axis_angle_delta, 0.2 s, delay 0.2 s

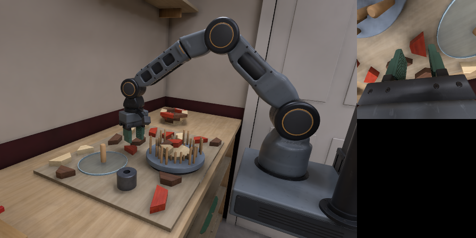R 574 72 77, -1 0 -100, 34 94 0, 43. Base. Camera 149 664 373, 37 -88 -29, -91 -40 7

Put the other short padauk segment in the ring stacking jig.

position: 0.2 0.0 -1.1; rotation: -0.02 -0.87 0.50 0.9
base: 0.0 0.0 0.0
